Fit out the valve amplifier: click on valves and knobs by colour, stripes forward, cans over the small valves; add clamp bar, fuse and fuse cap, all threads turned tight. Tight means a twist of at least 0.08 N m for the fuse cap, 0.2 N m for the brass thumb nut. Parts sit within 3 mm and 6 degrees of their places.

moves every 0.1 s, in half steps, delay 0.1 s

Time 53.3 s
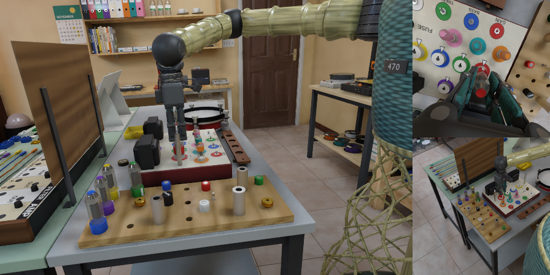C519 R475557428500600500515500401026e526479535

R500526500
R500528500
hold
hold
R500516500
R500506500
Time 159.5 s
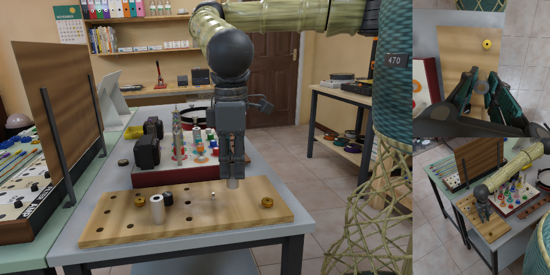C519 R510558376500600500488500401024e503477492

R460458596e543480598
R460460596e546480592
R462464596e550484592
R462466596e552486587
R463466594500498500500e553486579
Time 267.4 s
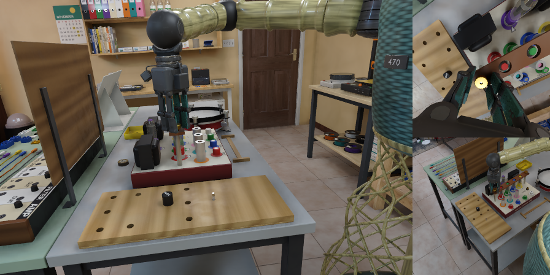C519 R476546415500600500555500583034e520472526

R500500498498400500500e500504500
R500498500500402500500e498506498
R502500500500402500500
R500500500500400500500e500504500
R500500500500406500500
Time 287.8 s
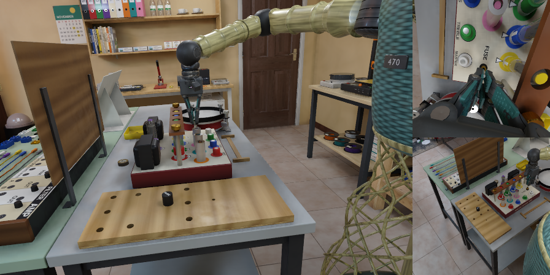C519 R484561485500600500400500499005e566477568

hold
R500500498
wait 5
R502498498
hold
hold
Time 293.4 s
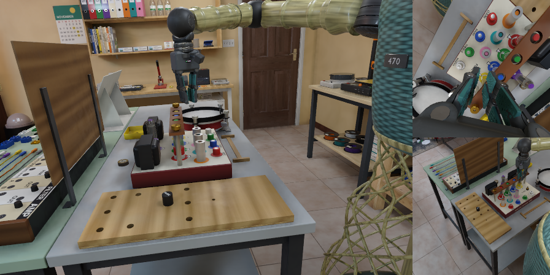C519 R481537463500600500413500451017e554469560

R494490445498464500500
R494492445498462500505
R492494445500462500500e462496467
R492496445500464500500e462500467
R494500445500464500503
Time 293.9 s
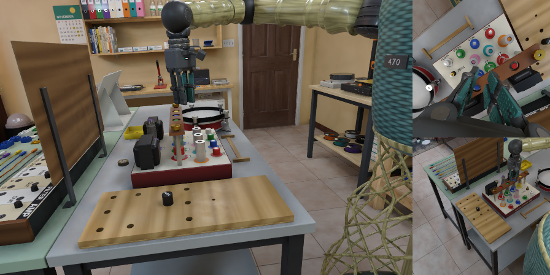C519 R480535448500600500436500423022e543465551

R495500443500462500505
R494500445500462500500
R494500445498464500503e466498464
R494500445498464500500e468500466
R494500445498462500500e466500462
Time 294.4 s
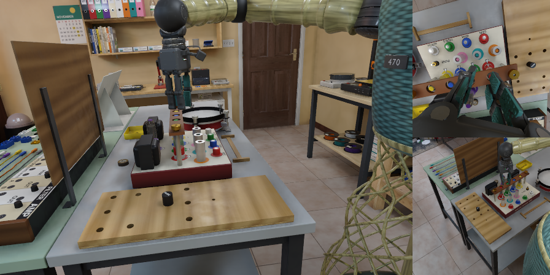C519 R478536433501600500466500406030e533464541

R492500445500462502500e465500458
R494502445500464502505e467500458
R495500443500464500500e467502458
R494502445498462500500
R494504447498462500500
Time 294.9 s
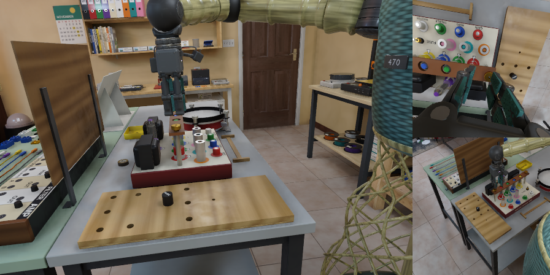C519 R476536418500600500501500400035e524464530

R494506445500464500500
R494508445500464500500e471504456
R494510445500462500500e471508454
R492514447500462500500e473510457
R494516445500464502500e473512455
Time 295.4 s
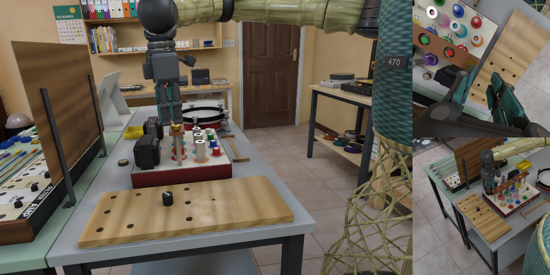C519 R475538404501600500537500407035e515464517

R495522443498464502500e473516453
R494528445498464500500e475514453
R494538447500462500500e475522453
R494548447500462500500e476526451
R496566451500466500500e477534453
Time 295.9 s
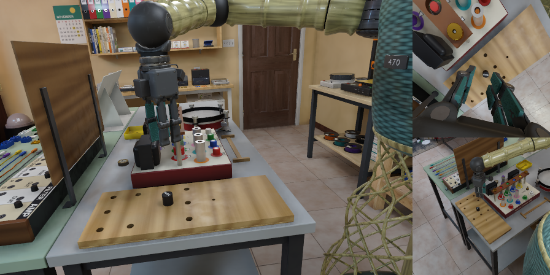C519 R473546389500600500567500426035e508469504

R497582457500472502500e479546455
R497584471498482502500e486544468
R500574486498490500500e492540483
R500556496e497530494
R502536500500500502500e496520500
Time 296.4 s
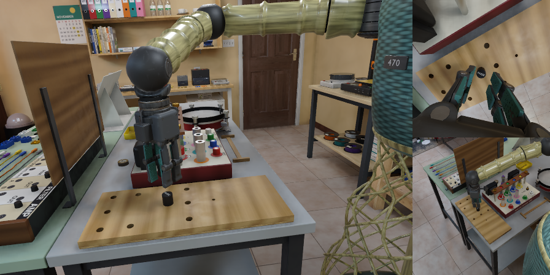C519 R472567380501600500580499440035e503479493

R500520500
R500510498
hold
R500502500
hold
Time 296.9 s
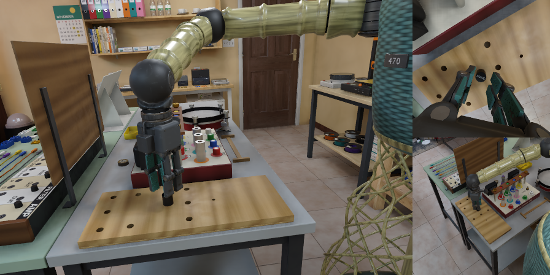C519 R472571380500600500580500440035e503482493

hold
hold
R500510500500490500500
R500518500500482500500
R502524500500486500500
R500524500500492500500e498516500
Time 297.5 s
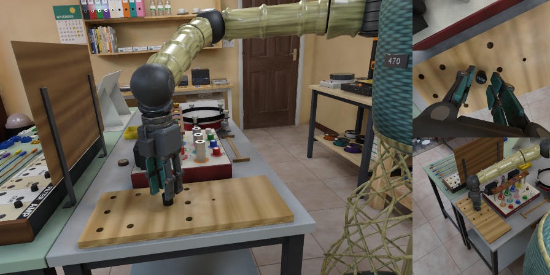C519 R472574381500600500584500446035e503483492

R500518500e500518498
R500510500
hold
hold
R500500498
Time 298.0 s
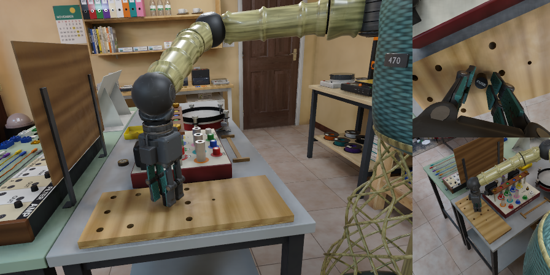C519 R472577381500600500586500448035e503486492

R500500500500500500479
hold
hold
hold
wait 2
R502480500500500500490
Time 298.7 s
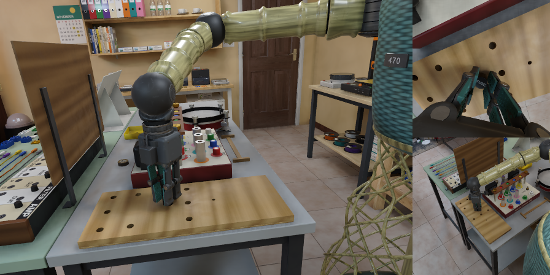C519 R472577381500600500586500448021e503486492

R502454502500498500500
R501426506500494500500e506460517
R501408512500490500500e509456523
R503402527500482498500e514450532
R504402537500474498500e519452543
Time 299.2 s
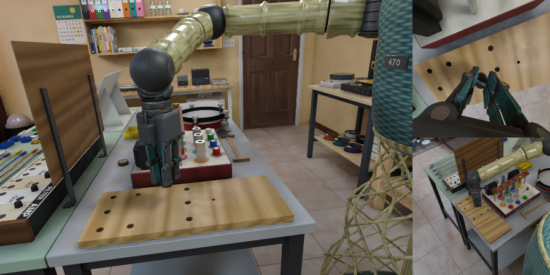C519 R472563382499600500588500452021e504478496

R505416545500468498500e522464549
R506432551500466500500e524470549
R506450553500464500500e526478551
R506456553500464498500e526482549
R508464551502464498500e525488545
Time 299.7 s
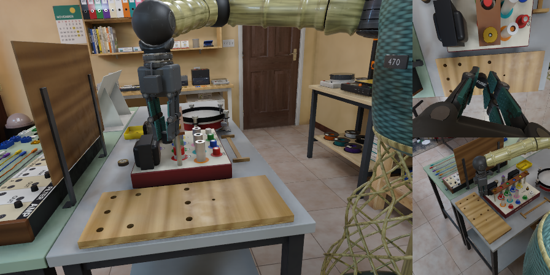C519 R474542395499600499598501480021e510468509

R506470551502464500500
R506474553500464500500
R508478553500462498500
R506482551500462498500e527502543
R506484551500464500500e527506541
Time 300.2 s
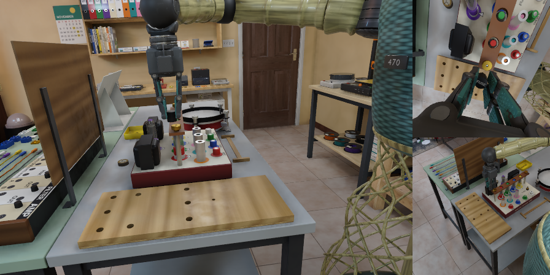C519 R475534410500600500599500515021e518465522

R508488553500464500500e529504542
R508490551500464500500e530500540
R508492551500464500500e530502538
R506492551500464500500e532506540
R506494553500464498500e533508542
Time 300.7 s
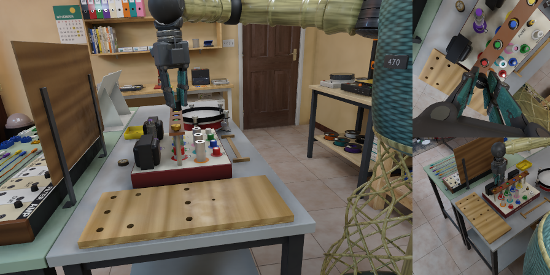C519 R477531424500600500588501548021e527466534

R508496553500464498500e534508540
R508498551502464500500e532508536
R506498551502464500500
R506498551500464500500
R508500551500464500500
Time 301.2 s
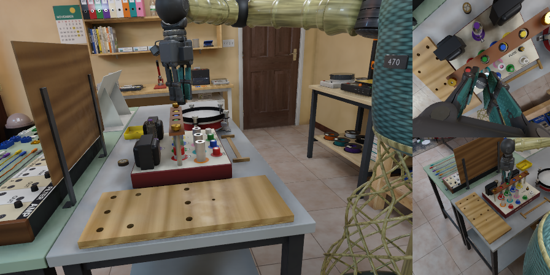C519 R479530439500600500566500575021e536468545

R508502551500464500500
R508502551500464500500e536512532
R506502551500464498500e536514532
R506504551500464498500e535516530
R506508551500464500500
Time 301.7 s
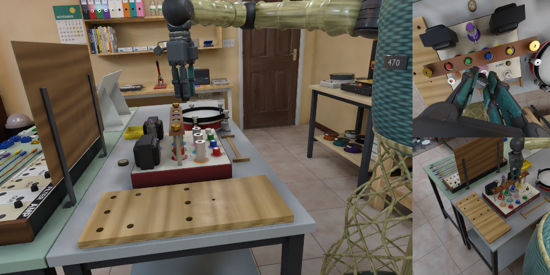C519 R481531453500600500536500593021e546471554

R508512551502464500500
R508514551500464500500
R508516551500464500500
R508526553500462500500
R508536551500462500500
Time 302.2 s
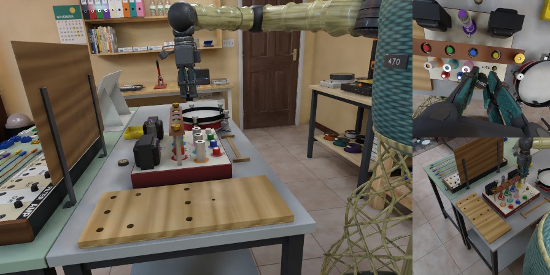C519 R482534467500600500502500600021e557474562

R506552549500466500500e537526525
R507566545500468500500e532530520
R504572531500478500500e517524510
R502568514502490500500e504518502
R502554504502496502500
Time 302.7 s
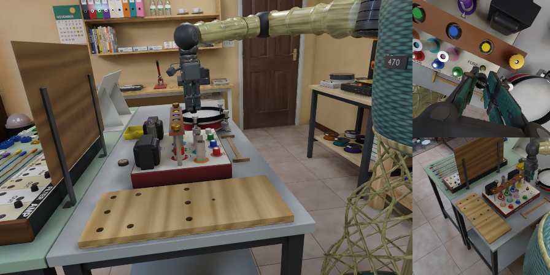C519 R484549480501600500472501596021e565480568

R502536500
R502518498
R500510498
R500504498
R500502498
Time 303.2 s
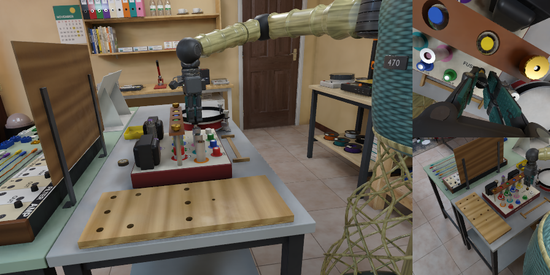C519 R484559481500600500471500596021e565482568

hold
hold
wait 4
R500504500
R500508500
R500510500
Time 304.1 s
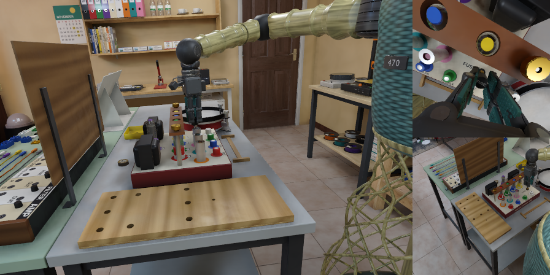C519 R484559481500600500471500596021e565482568

R500510498
R500516498
R502522498
R502520498
R500514500
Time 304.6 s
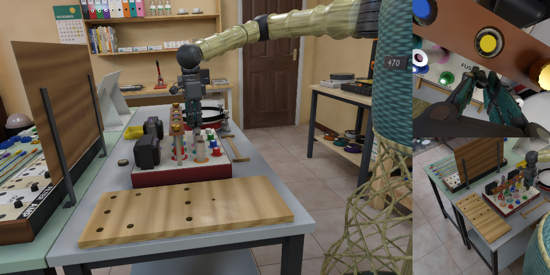C519 R484564481500600500471500596021e564483567

R500510500
hold
hold
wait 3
R500504500
R500500500
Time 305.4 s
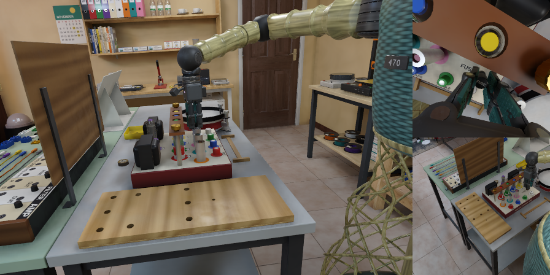C519 R484565481499600500471500596021e564483567

hold
hold
R498500498
hold
hold
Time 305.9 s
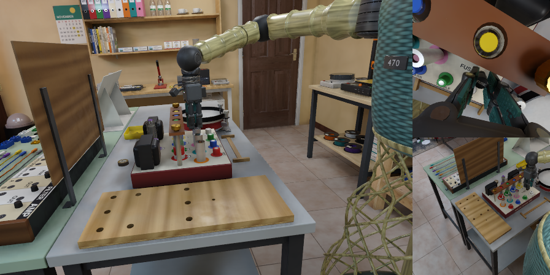C519 R484565481500600500471500596021e564483567

R502500498
R502502498
R502506498
hold
hold
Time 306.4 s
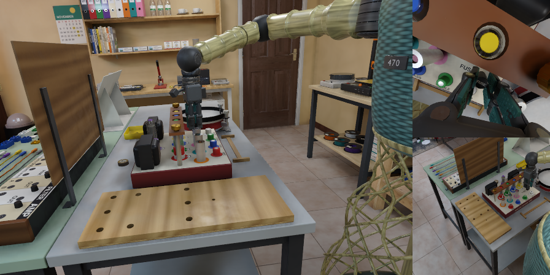C519 R484566481500600500471500596021e564483567

R502504498500500498506
R502504498500508500500e498510500
R502506498500542500500e500510500
R502506498500580500500
R500506498500598500500
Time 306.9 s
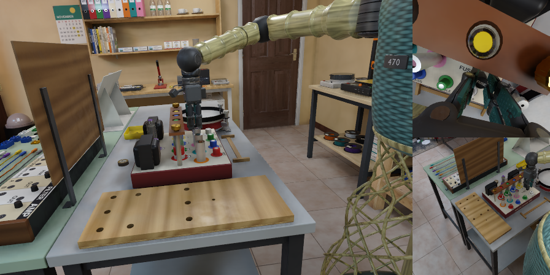C519 R484566481500600500484500599021e564484567

R500506498500602500500e498504500
R502506498502602500500
R502506498502604500500e500506502
R502504498502602500500
R502504498502602500500e498506500
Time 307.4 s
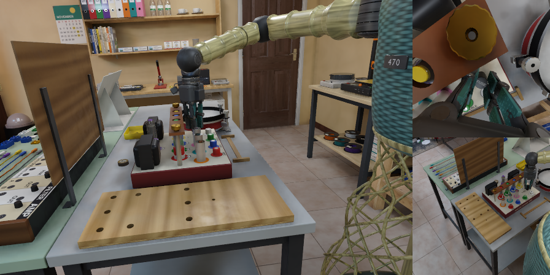C519 R484566481500600500570500571021e564484567

R500504498502602500500
R500504498502604500500
R500504498502604500500
R500504498502602500500
R502504498502602500500
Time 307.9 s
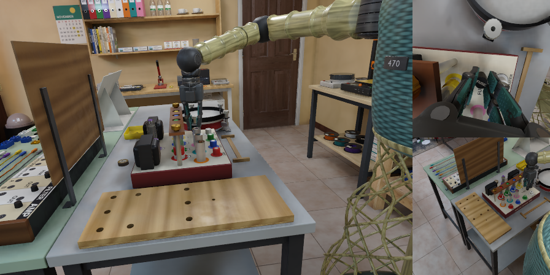C519 R484566481500600500598500482021e564484567

R502504498502602500500
R500504498502602500500
R500504498502602500500
R500504498502602500500
R500504498502604500500
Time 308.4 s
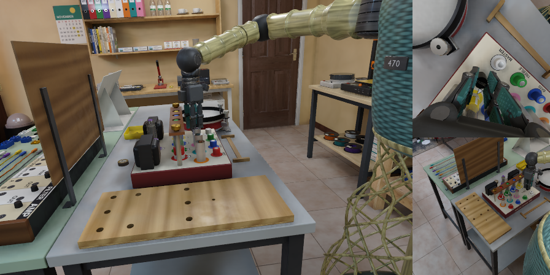C519 R484566481500600500542500409021e564482567

R500504498502604502500
R502504498502602502500
R502504498502602500500
R500502498502602500500
R500502498502604500500
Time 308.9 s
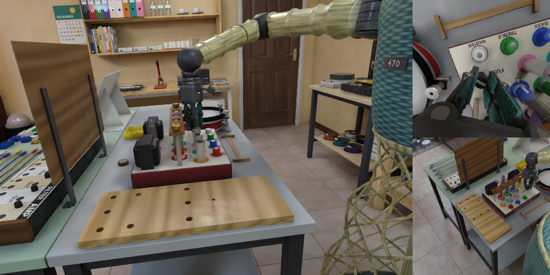C519 R484566481500600500450500413021e564481567

R500502498502604500500
R500502498502602500500
R502502498502602500500
R502502498502600500500
R500502498500572500500
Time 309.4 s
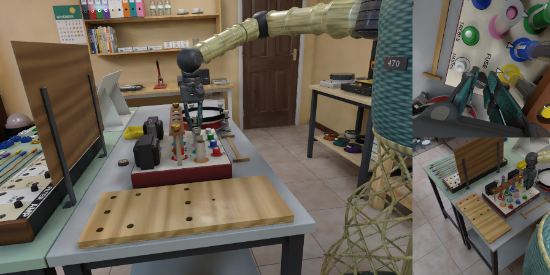C519 R484566481500600500400500492021e563479567

R500502498500532500500
hold
hold
R502500498500500500511
R502500498500492500500
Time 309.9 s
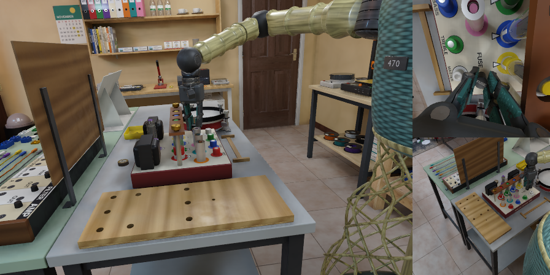C519 R484566481500600500403500525021e563479567

R500500498500458500500
R498498500500420500500
R500498500500404498500e502500502
R500498498500400498500
R500500498500400500500
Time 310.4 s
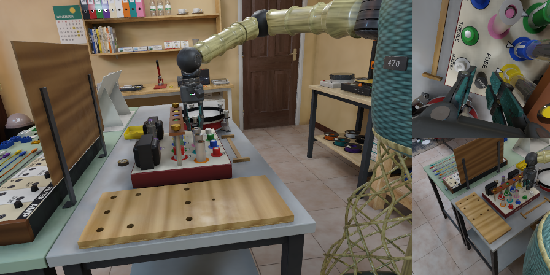C519 R484566481500600500403500475032e563478566

R500500498498400500500e500500500
R502498500498402500500
R500500500500402500500
R500500498500400500500e500502500
R500498498500400500500
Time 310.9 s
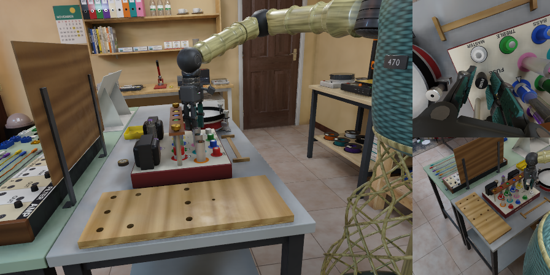C519 R484566481500600500463500407032e563477566

R502498500500400500500
R500498500500400500500e500502500
R500500498500402498500
R500500498500402498500
R500498498498400500500e498500498
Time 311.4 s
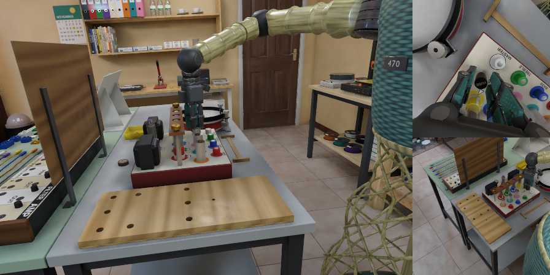C519 R484566481500600500554500416032e563478566

R502500498498400500500
R502500500500402500500
R500498500500400500500e500500500
R500500498500400500500
R500500498500402500500
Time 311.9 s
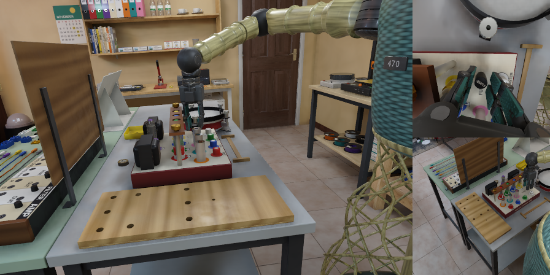C519 R484566481500600500600500495032e563477566

R500498498500400500500e500500500
R500498500500400498500
R500500500498400498500e502502502
R500500498498402500500
R502500498500402500500
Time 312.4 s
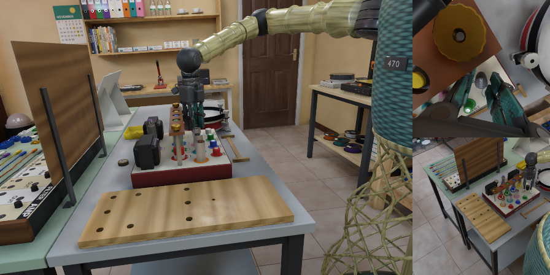C519 R484566481500600500563500578032e563477566

R502498498500400500500e498502498
R500498498498400500500
R500498500498402500500
R500498500500420500500e500498500
R500500498500458500500
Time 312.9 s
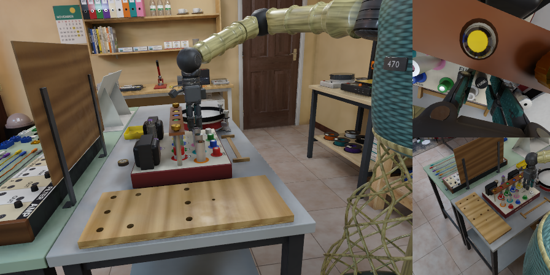C519 R484566481500600500474500597032e563476566

hold
hold
R500498500500500500485
hold
hold
